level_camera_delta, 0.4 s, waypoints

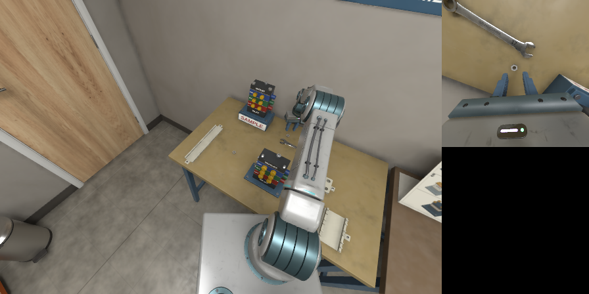R 407 743 682, -1 100 0, -100 -1 2, 31. Base. Camera 809, 0 80 59, 100 0 0

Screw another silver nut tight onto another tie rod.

R502552497 B500500500
